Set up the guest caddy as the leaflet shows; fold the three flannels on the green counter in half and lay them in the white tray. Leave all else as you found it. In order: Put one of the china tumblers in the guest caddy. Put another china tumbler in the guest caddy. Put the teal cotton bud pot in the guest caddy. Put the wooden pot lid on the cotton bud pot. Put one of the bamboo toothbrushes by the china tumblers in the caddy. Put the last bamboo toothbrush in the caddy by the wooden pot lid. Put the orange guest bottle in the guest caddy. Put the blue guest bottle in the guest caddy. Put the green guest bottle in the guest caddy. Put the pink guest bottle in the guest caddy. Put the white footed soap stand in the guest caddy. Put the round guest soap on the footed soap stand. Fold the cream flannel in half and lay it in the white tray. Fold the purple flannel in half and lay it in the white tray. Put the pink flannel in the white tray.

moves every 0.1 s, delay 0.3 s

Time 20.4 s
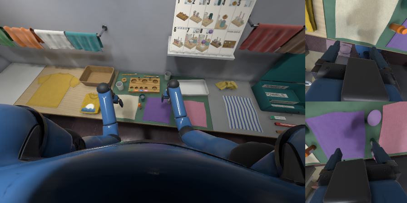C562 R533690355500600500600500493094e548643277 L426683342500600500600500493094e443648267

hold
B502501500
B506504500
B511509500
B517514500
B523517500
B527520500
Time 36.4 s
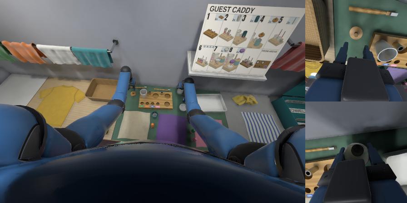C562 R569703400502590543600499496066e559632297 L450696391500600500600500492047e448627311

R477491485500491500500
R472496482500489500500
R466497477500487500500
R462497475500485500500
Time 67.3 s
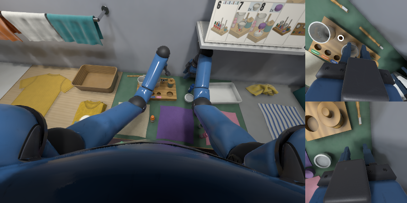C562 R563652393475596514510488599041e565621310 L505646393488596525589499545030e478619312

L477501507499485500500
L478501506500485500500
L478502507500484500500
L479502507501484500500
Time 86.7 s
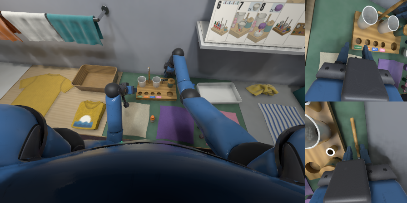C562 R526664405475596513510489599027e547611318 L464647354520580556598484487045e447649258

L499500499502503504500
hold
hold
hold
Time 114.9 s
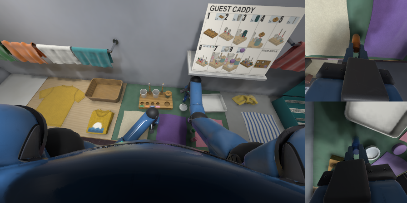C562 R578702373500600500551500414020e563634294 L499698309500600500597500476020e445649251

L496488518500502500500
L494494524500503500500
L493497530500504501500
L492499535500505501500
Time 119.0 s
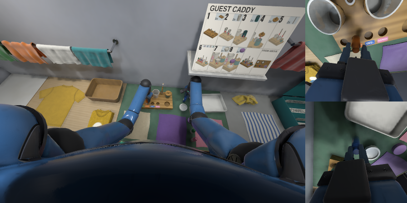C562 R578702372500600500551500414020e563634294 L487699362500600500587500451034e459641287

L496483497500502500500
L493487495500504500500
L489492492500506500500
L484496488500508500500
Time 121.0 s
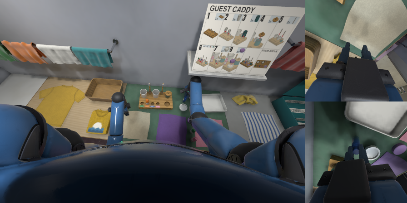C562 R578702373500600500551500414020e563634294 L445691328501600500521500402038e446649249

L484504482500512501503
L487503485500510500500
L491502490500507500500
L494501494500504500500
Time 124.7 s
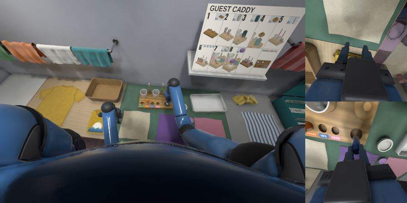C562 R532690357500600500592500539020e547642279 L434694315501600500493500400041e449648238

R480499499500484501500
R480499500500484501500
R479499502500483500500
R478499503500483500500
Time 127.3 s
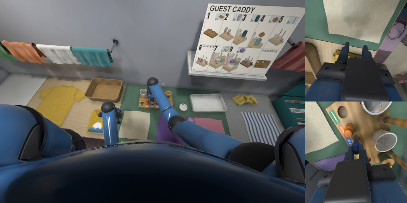C562 R499694362500600500529500596020e533635289 L434694315501600500493500400041e449648238

R500507500
R500505500
hold
R500501500
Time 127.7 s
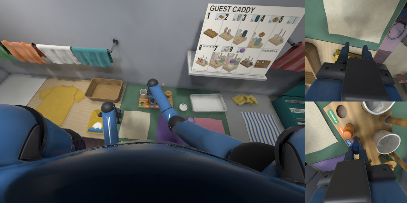C562 R499698362500600500529500596020e533635289 L434694315501600500493500400041e449648238

hold
hold
R500501500500500500514
hold
hold
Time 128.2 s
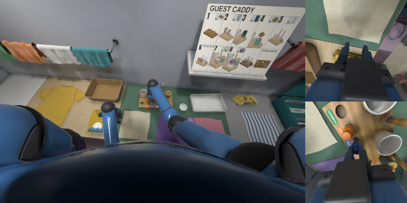C562 R499699362500600501529500596020e533635290 L434694315501600500493500400041e449648238

hold
hold
hold
R500498499
R500495500
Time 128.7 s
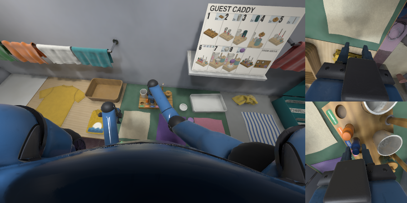C562 R499699362500600500529500596034e533635289 L434694315501600500493500400041e449648238

R500490500
R500485500
R502484498500501500500
R505485496500503500500
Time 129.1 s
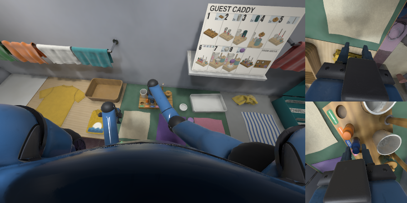C562 R499697362500600501529500596034e533635289 L434694315501600500493500400041e449648238

R509489493499506500500
R513494490499509500500
R518498486500511500500
R523499482500514500500
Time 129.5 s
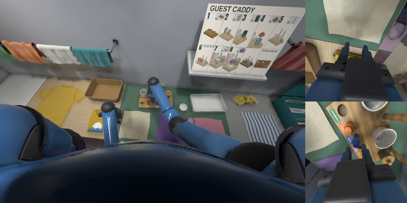C562 R501691361499600501532499595034e534636288 L434694315501600500493500400041e449648238

R526499480500516500500
R527499479500517500500
R527500479499517500500
R527500479499517499500
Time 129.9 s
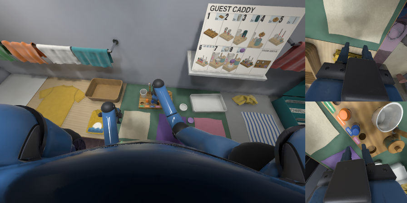C562 R510690354499600500550500587034e539640281 L434694315501600500493500400041e449648238

R527499479500517499500
R526499480500517500500
R527500479499517500500
R527500479499517500500
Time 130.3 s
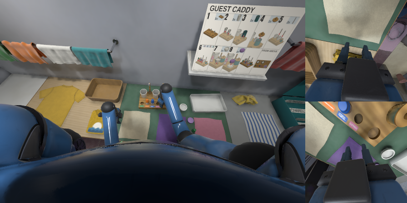C562 R523690343500600501573500568034e546646268 L434694315501600500493500400041e449648238

R527499479500517499500
R527499479500517499500
R526500479500517500500
R526500479499517500500
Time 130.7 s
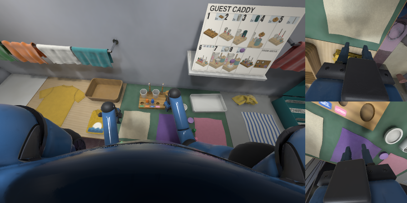C562 R535689334500600500589500546034e551648258 L434694315501600500493500400041e449648238

R527499479499517499500
R527499480500517499500
R527500479500516500500
R526501479500516500500
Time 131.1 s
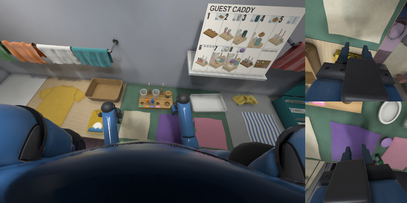C562 R547689325500600500598500521034e554649248 L434694315501600500493500400041e449648238

R526502479500515499503
R528503477499515499500
R529504475499515500505
R530505474500515500500
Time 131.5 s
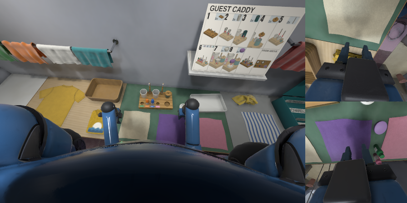C562 R559689315500600500600500496034e553649238 L434694315501600500493500400041e449648238

R529506474500514499500
R526506477500513499500
R522505481500510499503
R517504485500508499500
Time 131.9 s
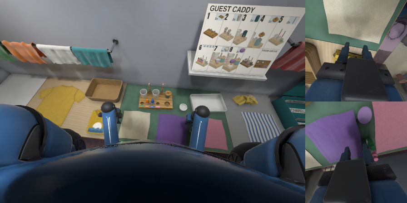C562 R572692304499600500596501473039e549648229 L434694315501600500493500400041e449648238

R512503489500506499500
R508502493499504500500
R505501496
hold
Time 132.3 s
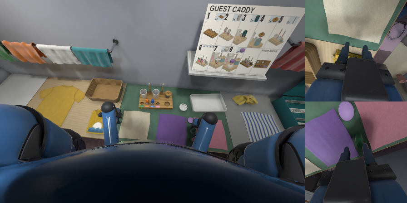C562 R580694297500600500592500461042e545647226 L434694315501600500493500400041e449648238

R500500499500500499500
R500500500
hold
hold
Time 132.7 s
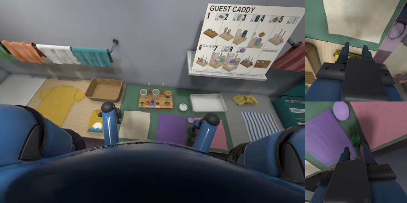C562 R581694296500600500591500459042e544647227 L434694315501600500493500400041e449648238

R500502500
R500505500500500500497
R501509500
R501512501
R500513501
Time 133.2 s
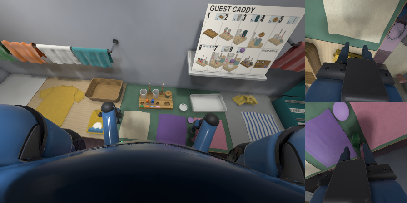C562 R581695296500600500591500459042e544647226 L434694315501600500493500400041e449648238

R500513501501500500497
R501509500
R501506500
hold
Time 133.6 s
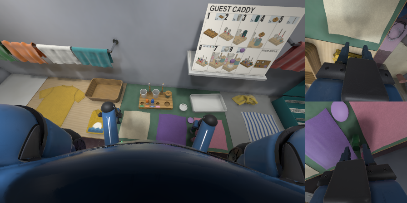C562 R582700296500600500591500459036e544647226 L434694315501600500493500400041e449648238

hold
R500500500500500500493
hold
R500499500500500500493
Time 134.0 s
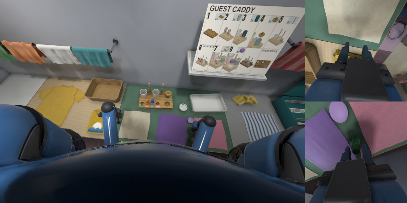C562 R582702296500600500591500459036e544647226 L434694315501600500493500400041e449648238

hold
R500500500500500500493
hold
hold
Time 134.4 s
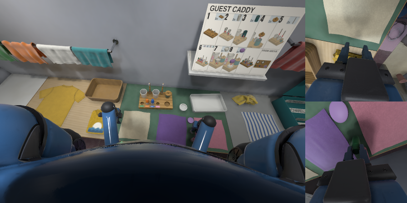C562 R582702296500600500591500459022e544647226 L434694315501600500493500400041e449648238

hold
R499497500500500501493
R498493501500500501504
R497488503
R496483504
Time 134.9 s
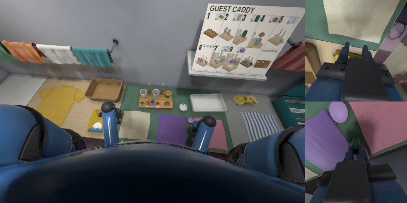C562 R582702296500600500591500459020e544647226 L434694315501600500493500400041e449648238

R493482506500499500500
R488484508500498500500
R483489509500496500500
R478494511500494500500
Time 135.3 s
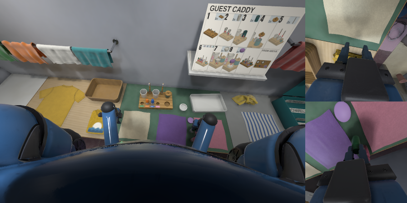C562 R580696298500600500591501459020e545647226 L434694315501600500493500400041e449648238

R473497514500493500500
R468498516500492501500
R464499518500491501500
R461499520500490501500
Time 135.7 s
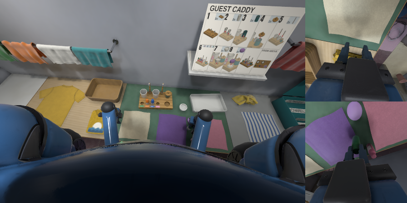C562 R572692302500600500594500466020e548648227 L434694315501600500493500400041e449648238

R459499520500489501500
R459499520500489501500
R460498521500489501500
R460498521500489501500
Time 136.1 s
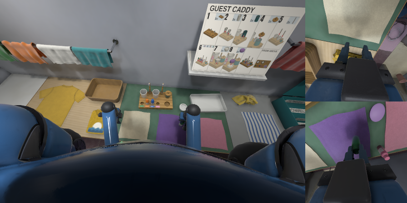C562 R555692311500600500598500480020e553649231 L434694315501600500493500400041e449648238

R459499520500490501500
R460499520500490501500
R460498520501489501500
R460498520501489500500
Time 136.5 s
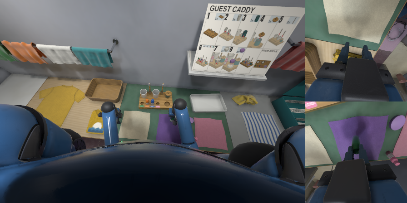C562 R537691320500600500600500497020e554649242 L434694315501600500493500400041e449648238

R460498520500490500500
R459498521500490501500
R460498521500489501500
R460498520500489501500
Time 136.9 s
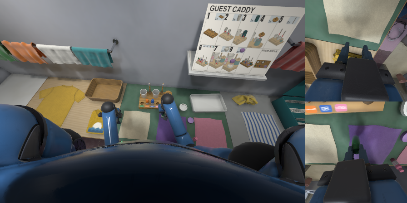C562 R519691329500600500599500513020e550649254 L434694315501600500493500400041e449648238

R460498519500490501500
R460498520501490500500
R461498520501490500500
R463498520500490501500
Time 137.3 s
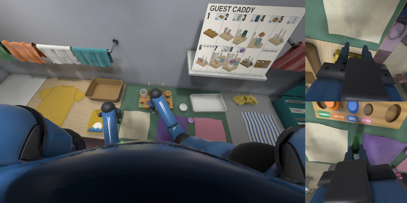C562 R499690339500600499595501531020e539644271 L434694315501600500493500400041e449648238

R469499520500491501500
R476499521500492501500
R482498523500493500500
R486498524501494500500
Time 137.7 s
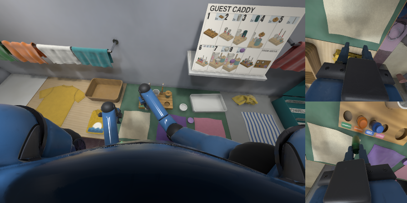C562 R483690348500600500589501545020e528637282 L434694315501600500493500400041e449648238

R490499523501495500500
R492499520500496500500
R494500514500497501500
R497503509
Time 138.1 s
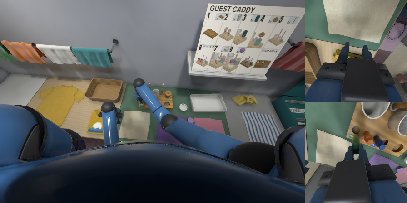C562 R476690358500600500585500553020e521629292 L434694315501600500493500400041e449648238

R499505504501499500500
R499505501
hold
R500500500
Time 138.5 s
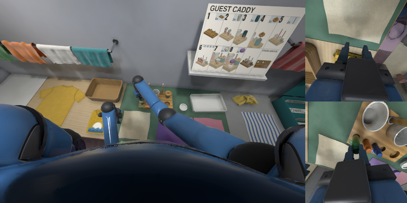C562 R474691363499600500583501555020e519625296 L434694315501600500493500400041e449648238

R500500500
hold
hold
R501501500
R502503499
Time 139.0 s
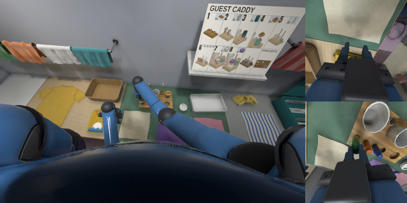C562 R474692363499600500583500556020e519624297 L434694315501600500493500400041e449648238

R502505499
R501506500
R500507500
R499507500
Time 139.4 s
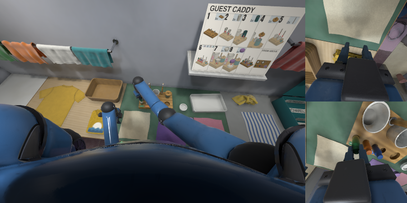C562 R475693363499600500583500556020e519624297 L434694315501600500493500400041e449648238

R500507500
R500507500
R500506500
R499504500
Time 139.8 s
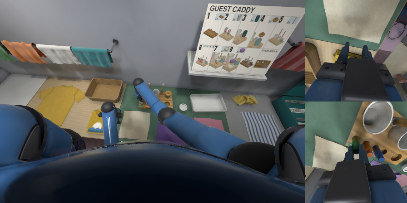C562 R475697363500600500583500556020e519624297 L434694315501600500493500400041e449648238

R500502500
R500501499
hold
hold
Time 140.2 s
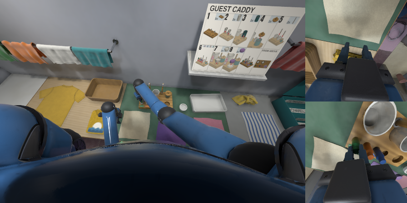C562 R474699363500600500583500556020e518623298 L434694315501600500493500400041e449648238

R500501500499500500512
hold
hold
hold
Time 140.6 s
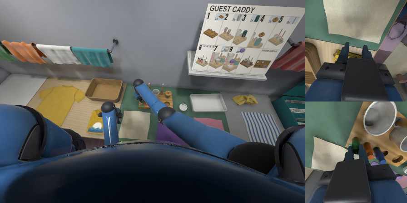C562 R474699363500600500583500556020e518623298 L434694315501600500493500400041e449648238

hold
hold
hold
R501497499
R500493499
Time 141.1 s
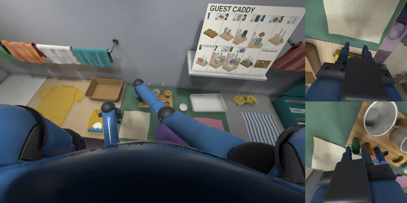C562 R474699363500600500583500556032e518622298 L434694315501600500493500400041e449648238

R500487500
R500482500
R503483498501502500500
R506486495501505500500
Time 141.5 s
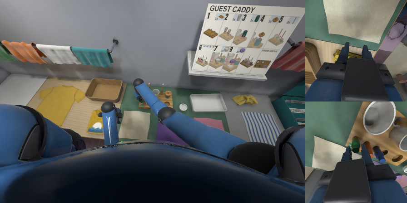C562 R475697363500600500583501556032e518623298 L434694315501600500493500400041e449648238

R511492491501508500500
R516496488501512499500
R521499485502515499500
R523500483502517499500
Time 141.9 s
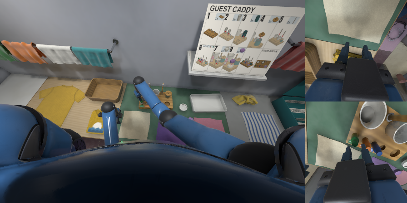C562 R476690361499600501586500551032e520627295 L434694315501600500493500400041e449648238

R524501482502518498500
R524501482502518498500
R525501481502517499500
R525500481502517499500
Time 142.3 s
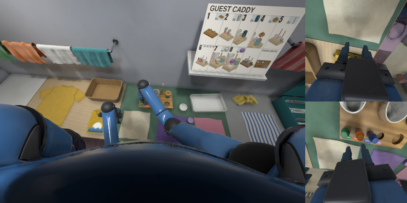C562 R487690353502600504596497526032e529637284 L434694315501600500493500400041e449648238

R524500482502518499500
R524501482502518498500
R524501482502518498500
R524500481502518499500
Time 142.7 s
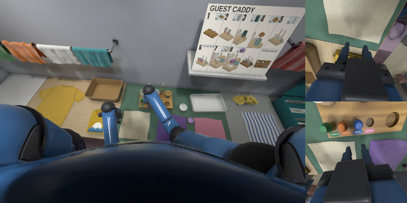C562 R498690345505600507600495499032e536643273 L434694315501600500493500400041e449648238

R525500481503518499500
R525500481503518498500
R524500481502517498500
R524501482502517499500
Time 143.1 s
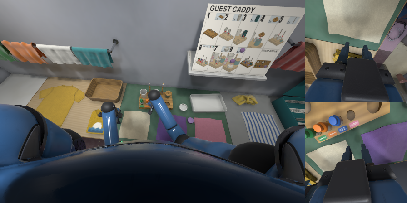C562 R508690338508599509596494474032e541646266 L434694315501600500493500400041e449648238

R524501482502518499500
R524500481502518499500
R524500481502517498500
R525500481502518498500
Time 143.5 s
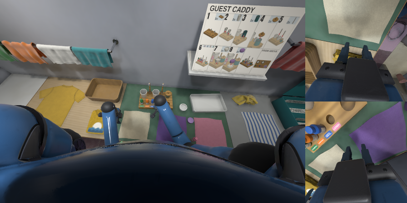C562 R518690329513599510586494449032e547648256 L434694315501600500493500400041e449648238

R525500481502518499500
R524500481502517499500
R524501481502518498500
R524501481503518498500
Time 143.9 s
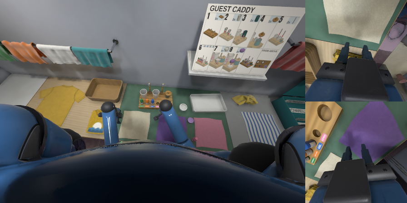C562 R531690320517598509566495425032e554649244 L434694315501600500493500400041e449648238

R524500481503517499500
R524500481502517499500
R524501480501516498500
R524501480501515498503
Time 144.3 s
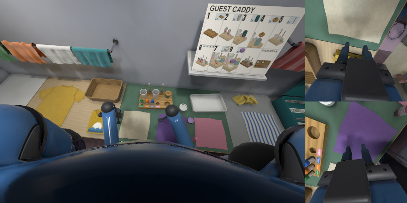C562 R542690311521597507543498410032e558649234 L434694315501600500493500400041e449648238

R525501480502515498500
R526501479501515498504
R527502478500514498500
R527502478500514498507
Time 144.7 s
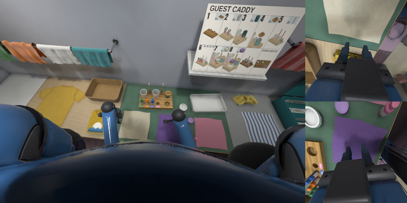C562 R553691302525597504519499402032e559647224 L434694315501600500493500400041e449648238

R527503478500513498500
R527503478500512498500
R526502478500511497500
R524502479500511497503
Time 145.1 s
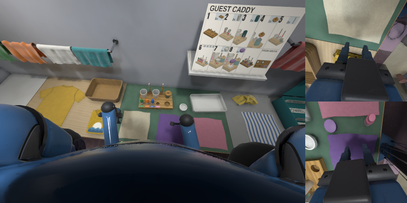C562 R565692293527596498498499400039e557644214 L434694315501600500493500400041e449648238

R521502482500510498500
R517502486500507499500
R512501491500505499500
R507500495500503499500
